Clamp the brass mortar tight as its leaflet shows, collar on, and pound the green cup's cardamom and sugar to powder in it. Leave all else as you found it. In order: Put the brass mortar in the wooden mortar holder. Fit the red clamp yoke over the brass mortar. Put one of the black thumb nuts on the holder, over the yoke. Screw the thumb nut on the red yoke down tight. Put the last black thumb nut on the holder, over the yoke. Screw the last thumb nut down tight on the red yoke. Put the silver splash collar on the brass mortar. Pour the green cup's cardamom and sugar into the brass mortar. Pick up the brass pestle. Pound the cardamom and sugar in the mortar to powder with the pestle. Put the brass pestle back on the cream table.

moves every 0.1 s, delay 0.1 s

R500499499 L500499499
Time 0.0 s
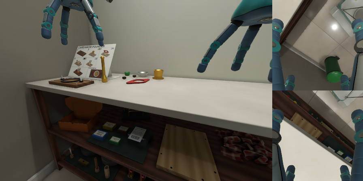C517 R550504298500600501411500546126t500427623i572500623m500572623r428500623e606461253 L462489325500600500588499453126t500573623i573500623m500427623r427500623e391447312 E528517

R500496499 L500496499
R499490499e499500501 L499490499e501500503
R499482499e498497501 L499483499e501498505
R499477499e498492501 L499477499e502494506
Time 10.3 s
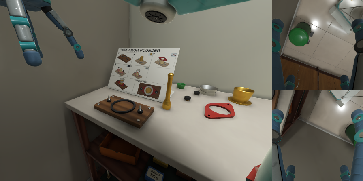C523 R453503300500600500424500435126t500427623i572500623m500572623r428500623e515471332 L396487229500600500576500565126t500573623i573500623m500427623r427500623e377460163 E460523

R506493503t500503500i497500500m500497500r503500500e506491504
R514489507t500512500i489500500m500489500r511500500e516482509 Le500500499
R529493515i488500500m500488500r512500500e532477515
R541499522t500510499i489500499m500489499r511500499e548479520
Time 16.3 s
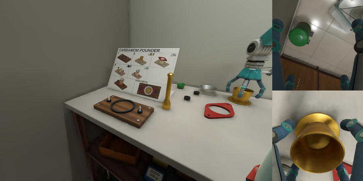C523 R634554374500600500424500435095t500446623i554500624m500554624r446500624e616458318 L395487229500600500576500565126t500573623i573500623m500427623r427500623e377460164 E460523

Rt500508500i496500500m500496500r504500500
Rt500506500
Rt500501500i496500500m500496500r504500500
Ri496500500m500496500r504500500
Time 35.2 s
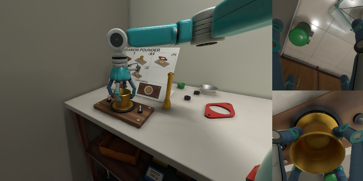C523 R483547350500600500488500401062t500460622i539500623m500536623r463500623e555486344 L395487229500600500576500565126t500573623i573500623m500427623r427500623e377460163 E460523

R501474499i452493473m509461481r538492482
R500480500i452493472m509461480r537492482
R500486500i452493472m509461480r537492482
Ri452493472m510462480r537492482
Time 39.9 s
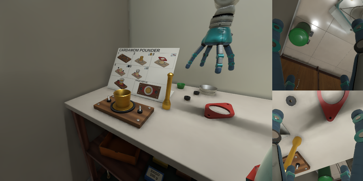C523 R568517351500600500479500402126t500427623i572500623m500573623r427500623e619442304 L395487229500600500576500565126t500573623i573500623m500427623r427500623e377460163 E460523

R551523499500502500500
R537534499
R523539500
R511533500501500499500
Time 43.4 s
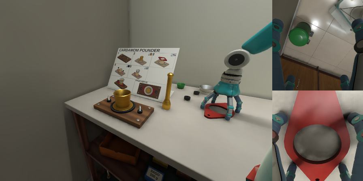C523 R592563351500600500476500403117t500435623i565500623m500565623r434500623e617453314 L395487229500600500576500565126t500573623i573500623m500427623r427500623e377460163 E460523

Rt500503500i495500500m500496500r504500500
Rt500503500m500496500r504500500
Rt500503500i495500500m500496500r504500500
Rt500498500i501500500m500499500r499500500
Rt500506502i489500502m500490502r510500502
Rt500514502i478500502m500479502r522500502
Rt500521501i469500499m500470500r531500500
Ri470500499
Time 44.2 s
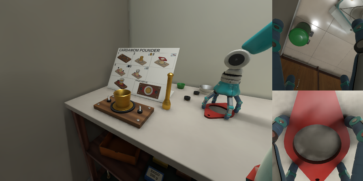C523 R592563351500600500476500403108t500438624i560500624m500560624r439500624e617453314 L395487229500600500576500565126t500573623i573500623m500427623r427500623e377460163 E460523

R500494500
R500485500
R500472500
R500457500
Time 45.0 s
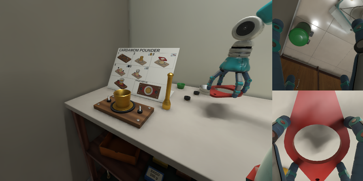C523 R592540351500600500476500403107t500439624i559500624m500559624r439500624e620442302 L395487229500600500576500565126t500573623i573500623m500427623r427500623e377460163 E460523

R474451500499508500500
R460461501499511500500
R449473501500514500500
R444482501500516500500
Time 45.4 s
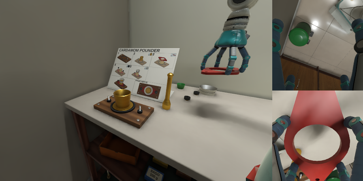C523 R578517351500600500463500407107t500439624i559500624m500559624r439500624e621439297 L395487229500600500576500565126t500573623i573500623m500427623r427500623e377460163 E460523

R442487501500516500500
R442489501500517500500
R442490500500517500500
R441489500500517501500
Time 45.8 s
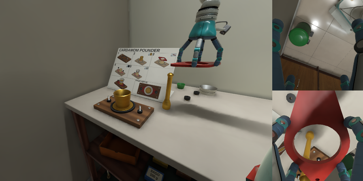C523 R552512351501600500441500419107t500439624i559500624m500559624r439500624e615447313 L395487229500600500576500565126t500573623i573500623m500427623r427500623e377460163 E460523

R442489500500517500500
R442489501500517500500e455526542
R442490500500517500500
R441489499500517500500
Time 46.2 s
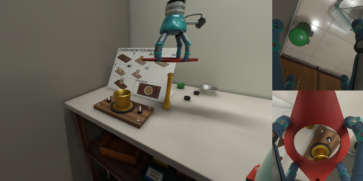C523 R530508351500600500425500434107t500439624i559500624m500559624r439500624e599461332 L395487229500600500576500565126t500573623i573500623m500427623r427500623e377460163 E460523

R442490500501517500500
R442490500501517500500
R443497499500516500500
R446509499500515501500
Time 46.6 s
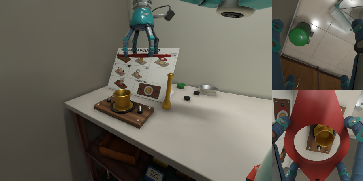C523 R500504351501600500409500459107t500439624i559500624m500559624r439500624e574467344 L395487229500600500576500565126t500573623i573500623m500427623r427500623e377460163 E460523

R457526500501513501500
R473542500501508500500e478519501
R487551499500504500500e491522500 Le500501500
R497550499
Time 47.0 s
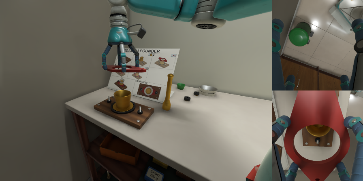C523 R485516351501600500404501474107t500439624i559500624m500559624r439500624e556474345 L395488229500600500576500565126t500573623i573500623m500427623r427500623e377461163 E460523

R501542499
R501526499
R501514498
R501504499
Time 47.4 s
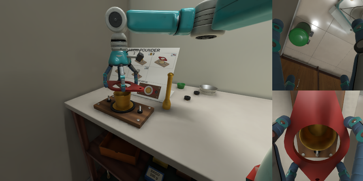C523 R483535351500600500403500475107t500439624i559500624m500559624r439500624e555482345 L395487229500600500576500565126t500573623i573500623m500427623r427500623e377460163 E460523

hold
hold
R501499499t500519496i478500493m500478493r523500493
R501499499t500518495i482500493m500482493r518500493
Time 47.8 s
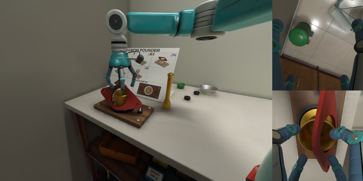C523 R483535351500600500403500475063t500457624i532500623m500533624r466500624e555482345 L395487229500600500576500565126t500573623i573500623m500427623r427500623e377460163 E460523

Rt500489499i497500501m500496500r504500500
Rt500488501i503500504m500502503r498500503
Rt500496502i503500505m500503504r497500504
Rt500505501i499500502m500499502r501500502
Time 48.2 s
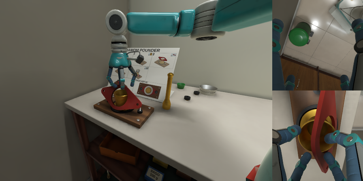C523 R483535351500600500403500475053t500457623i524500621m500524621r476500621e555482345 L395487229500600500576500565126t500573623i573500623m500427623r427500623e377460163 E460523

Ri496500501m500497501r503500501
Rt500505500i495500500m500496500r505500500
Rt500506500i494500500m500495500r505500500
Rt500506500i494500500m500495500r506500500
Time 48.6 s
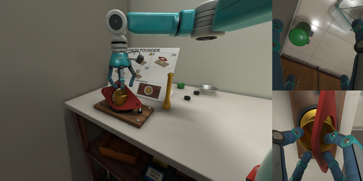C523 R483535351500600500403500475045t500464624i521500624m500522623r478500623e555482345 L395487229500600500576500565126t500573623i573500623m500427623r427500623e377460163 E460523

Rt500506500i494500500m500495500r505500500
Rt500506500i494500500m500495500r506500500
Rt500506500i494500500m500495500r501500500
Rt500506500i494500500m500499500
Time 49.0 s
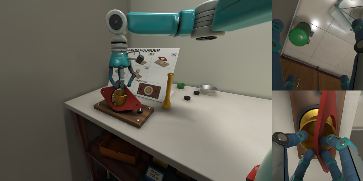C523 R483535351500600500403500475033t500471624i515500624m500517624r483500624e556482345 L395487229500600500576500565126t500573623i573500623m500427623r427500623e377460163 E460523

Rt500506499i499500499
Rt500506500
Rt500506500m500501500
Rt500505500
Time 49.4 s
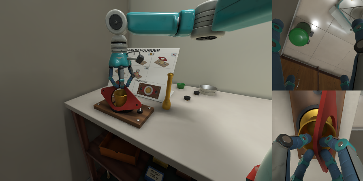C523 R483535351500600500403500475025t500478623i513500623m500516623r482500624e555482345 L395487229500600500576500565126t500573623i573500623m500427623r427500623e377460163 E460523

Rt500506500
Rt500502500i504500500m500502500
Rt500490500i515500500m500510500r491500500
Rt500478498i526500498m500519499r483500499
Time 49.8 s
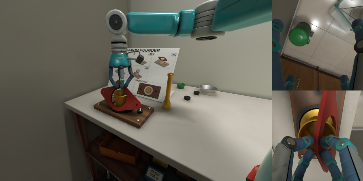C523 R483535351500600500403500475022t500483624i515500623m500518624r482500624e555482345 L395487229500600500576500565126t500573623i573500623m500427623r427500623e377460163 E460523

Rt500474499i528500499m500525499r476500499
Rt500474500i528500500m500528500r472500500
Rt500475500i527500501m500529500r471500500
Rt500474500i527500501m500529500r470500500
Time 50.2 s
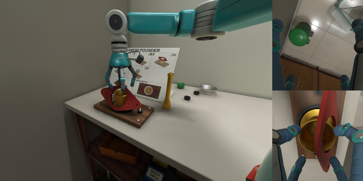C523 R483535351500600500403500475070t500457623i542500623m500540623r461500623e555482345 L395487229500600500576500565126t500573623i573500623m500427623r427500623e377460163 E460523

Rt500483500i520500500m500521499
Rt500489499
hold
Rt500498500m500502500
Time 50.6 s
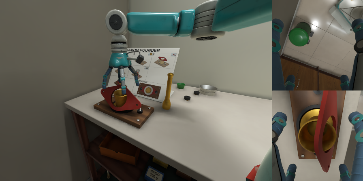C523 R483535351500600500403500475124t500431623i569500624m500568623r432500624e555482345 L395487229500600500576500565126t500573623i573500623m500427623r427500623e377460163 E460523

hold
hold
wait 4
R501495499
R500490499
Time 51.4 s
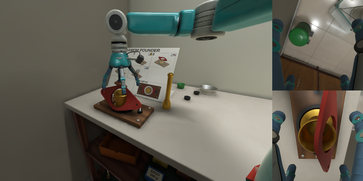C523 R483535351500600500403500475126t500430623i569500624m500570623r431500624e555482345 L395487229500600500576500565126t500573623i573500623m500427623r427500623e377460163 E460523

R499487498502500499500
R499488496505500498500
R498491494507500496500
R498494494509501495500
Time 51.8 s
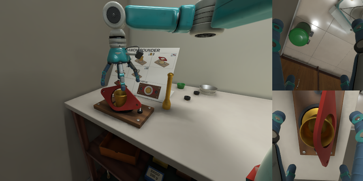C523 R483531350502600503403503475126t500430623i569500624m500570623r431500624e555480345 L395487229500600500576500565126t500573623i573500623m500427623r427500623e377460163 E460523

R497498493509501496500
R497499493509500496500
R498499493509500495500
R497499493509500495500
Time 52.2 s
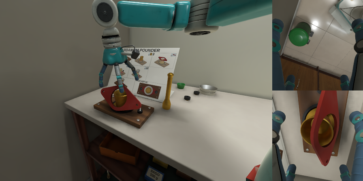C523 R482530348509598518404514477126t500430623i569500624m500570623r431500624e550479345 L395487229500600500576500565126t500573623i573500623m500427623r427500623e377460163 E460523

R497499494509500496500
R498500494509501496500
R498501494509501496500e484494497
R498501493509500496500e484489497
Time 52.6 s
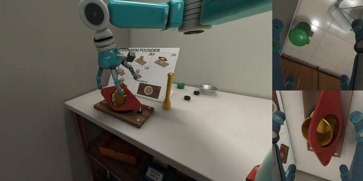C523 R481531345516594532405523480126t500430623i569500624m500570623r431500624e544478344 L395487229500600500576500565126t500573623i573500623m500427623r427500623e377461163 E460523

R498501494509500496500e485487497
R498503494509500495500e483489496
R498503495509500495500e480488494
R499503495509501496500e481488494
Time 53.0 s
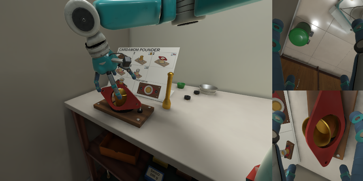C523 R480531343522587544407532484126t500430623i569500624m500570623r431500624e536472342 L395487229500600500576500565126t500573623i573500623m500427623r427500623e377460163 E460523

R499504495509501496500e480488492
R499506495509500496500e480492492
R498504496509500496500e480491491
R500505496509500496500e479493490
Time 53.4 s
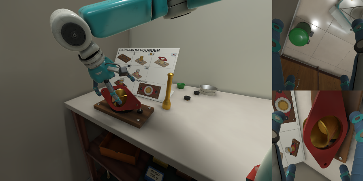C523 R479534342527579555408538489126t500430623i569500624m500570623r431500624e528468339 L395487229500600500576500565126t500573623i573500623m500427623r427500623e377460163 E460523

R500506496509501496500e479493489
R499506497509501496500e477494487
R499507496509500496500e477495486
R499507496509500496500e477497485
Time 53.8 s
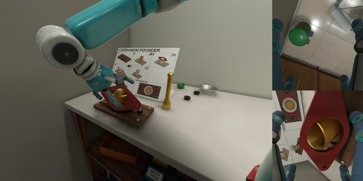C523 R478537340533568566411546497126t500430623i569500624m500570623r431500624e518465334 L395487229500600500576500565126t500573623i573500623m500427623r427500623e377460163 E460523

R499507497509500496500e479503486
R499507497509500496500e480505486
R499507497508500496500e480506485
R500506497508501496500e481507485
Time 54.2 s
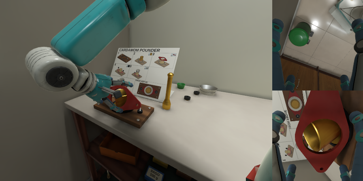C523 R478541339536556575414551504126t500430623i569500624m500570623r431500624e509465327 L395487229500600500576500565126t500573623i573500623m500427623r427500623e377460163 E460523

R500504497506501497500e488506490
Re495503496
hold
hold
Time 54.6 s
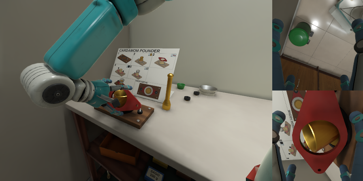C523 R478544339539549578416554508126t500430623i569500624m500570623r431500624e504468323 L395488229500600500576500565126t500573623i573500623m500427623r427500623e377461163 E460523

R501499500
hold
R501499501t500502500i499500500m500498500r501500500
R502502503500499500500t500507502i491500503m500490503r509500503
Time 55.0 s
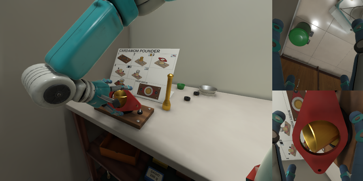C523 R478544339539550578416554508126t500430623i569500624m500570623r431500624e504468323 L395488229500600500576500565126t500573623i573500623m500427623r427500623e377461163 E460523

R503505506t500501500i499500500m500498500r501500500
R504505507t500507501i489500502m500489502r511500502
R504504507t500499499i502500499m500501499r498500499
R504503506501500500500t500498499i504500498m500504499r496500498
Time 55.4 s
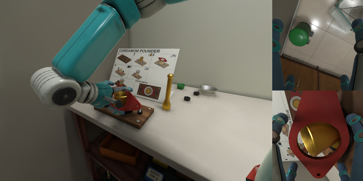C523 R479546342538550578416554507113t500436624i562500625m500562625r438500625e505469324 L395488229500600500576500565126t500573623i573500623m500427623r427500623e377461163 E460523

R503502504
R502501502i504500498m500505498
Ri502500499m500502499
R501498500
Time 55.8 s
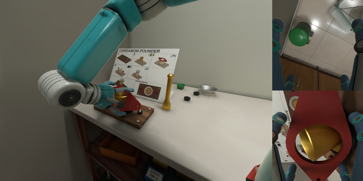C523 R480547343538549578416554508122t500432623i568500623m500567624r433500623e505470325 L395488229500600500576500565126t500573623i573500623m500427623r427500623e377461163 E460523

hold
Rt500506500i494500500m500495500r505500500
hold
Ri494500500m500495500r505500500
Rt500502500i499500500m500499500r505500500
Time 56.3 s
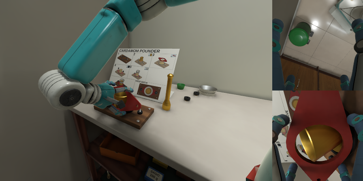C523 R480547344538549578416554508115t500437623i565500623m500565623r436500623e505470325 L395488229500600500576500565126t500573623i573500623m500427623r427500623e377461163 E460523

Rt500501500r505500500
Rt500501500i500500501r505500500
Rt500502500r505500500
Rt500503500r501500500
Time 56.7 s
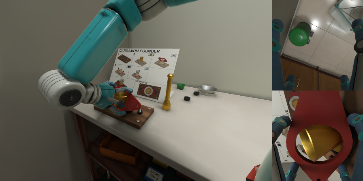C523 R480547344538549578416554508112t500439623i566500623m500565623r441500623e505470325 L395488229500600500576500565126t500573623i573500623m500427623r427500623e377461163 E460523

hold
Rt500499500i496500501m500496501r504500501
Rt500509502i481500503m500481503r519500501
Rt500519501i467500501m500467501r533500498
Rt500525499i461500499m500461498r539500495
R501499499t500524499m500462498
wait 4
R499494497499500500500
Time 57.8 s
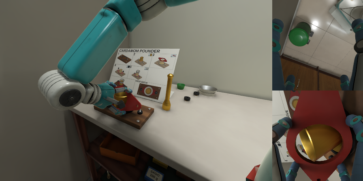C523 R480547344538549578416554508107t500442624i563500624m500562623r443500623e505470325 L395488229500600500576500565126t500573623i573500623m500427623r427500623e377461163 E460523

R498490494497500501500
R498486495493500503500
R499485496489500505500
R500487498487500507500
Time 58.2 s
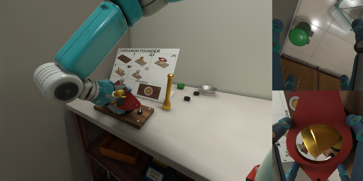C523 R479544342537554576415553504107t500442624i563500624m500562623r443500623e507467326 L395488229500600500576500565126t500573623i573500623m500427623r427500623e377461163 E460523

R500489499487500507500
R500490500487500507500
R501490501486500507500
R502491502486500507500
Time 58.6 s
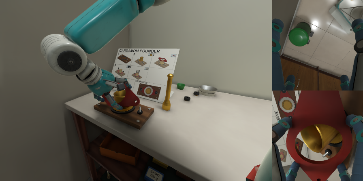C523 R479540341531571563410544494107t500442624i563500624m500562623r443500623e516461332 L395488229500600500576500565126t500573623i573500623m500427623r427500623e377461163 E460523

R503492503486500507500
R504494504486500507500
R504494505486500507500e526494509
R504495507486499507500
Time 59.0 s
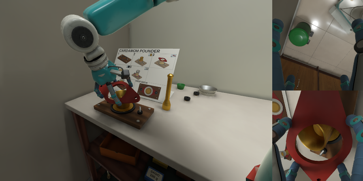C523 R479538343522586545406532486107t500442624i563500624m500562623r443500623e528458338 L395488229500600500576500565126t500573623i573500623m500427623r427500623e377461163 E460523

R504495508487499507500
R506497509487500506500m499462498
R506497509486500507500m499462498
R506497509486500507500m499462498
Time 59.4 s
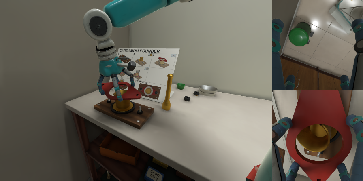C523 R481537346513596526404519479107t500442624i563500624m500562623r443500623e540457341 L395488229500600500576500565126t500573623i573500623m500427623r427500623e377461163 E460523

R506497509487500507500m499462498
R505497509488499507500m498462498
R505498508489499506500m498462498
R503498504493500503500m498462498
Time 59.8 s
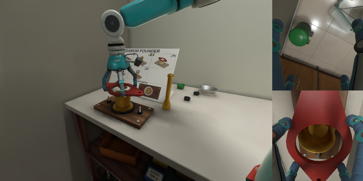C523 R483537349504600508403506477107t500442624i563500624m500562623r443500623e550460344 L395488229500600500576500565126t500573623i573500623m500427623r427500623e377461163 E460523

Rm498462498
Rm498462498
Rm498462498
Ri463499499m498462498
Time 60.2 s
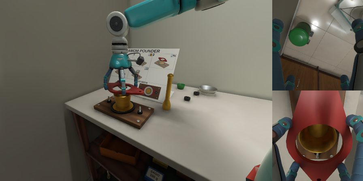C523 R483537351500600500403500476107t500442624i563500624m500562623r443500623e552461344 L395488229500600500576500565126t500573623i573500623m500427623r427500623e377461163 E460523

Ri463499499m498462498
Ri463499499m498462498r538499495
Ri463499499m498462498r538499495
R501498499i463499499m498462498r538499495
Ri463499499m498462498r538499495
R501498499i463499499m498462498r538499495
Ri463499499m498462498r538499495
Ri463499499m498462498r538499495
Ri463499499m498462498r538499495
R501501500i463499499m497462498r538499495
R501507501i463499499m497462498r538499495
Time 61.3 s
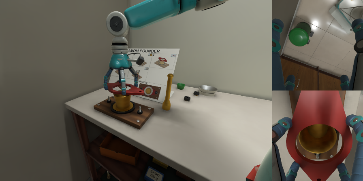C523 R484537351500600500403500476107t500442624i563500624m500562623r443500623e552461344 L395488229500600500576500565126t500573623i573500623m500427623r427500623e377461163 E460523

R501512501i463499499m497462498r538499495
R501513500i463499499m497462498r538499495
R500514500i463499499m497462498r538499495
R500517499i463499499m497462498r538499495
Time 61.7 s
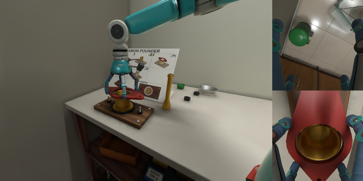C523 R484543351500600500403500476107t500442624i563500624m500562623r443500623e552464344 L395488229500600500576500565126t500573623i573500623m500427623r427500623e377461163 E460523

R500517499i463499499m497462498r538499495e496506500
R501514500i463499499m497462498r538499495
R500510500i463499499m497462498r538499495
R500508499i463499499m497462498r538499495
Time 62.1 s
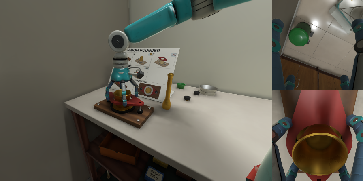C523 R484549351500600500403500476107t500442624i563500624m500562623r443500623e550467345 L395487229500600500576500565126t500573623i573500623m500427623r427500623e377461163 E460523

R501505499i463499499m497462498r538499495
Ri463499499m497462498r538499495
Ri463499499m497462498r539499495
R500498499i463499499m497462498r539499495
Ri463499499m497462498r538499495
R501500499i463499499m497462498r538499495
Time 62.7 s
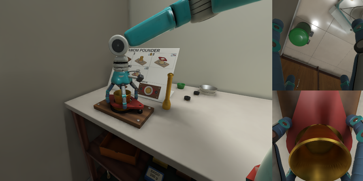C523 R484552351500600500403500476107t500442624i563500624m500562623r443500623e549469345 L395487229500600500576500565126t500573623i573500623m500427623r427500623e377460163 E460523

R501504499i463499499m497462498r538499495
R501507499i463499499m496462498r538499495
R500508499i463499499m496463498r538499495
R500506499i463499499m496463498r539499495
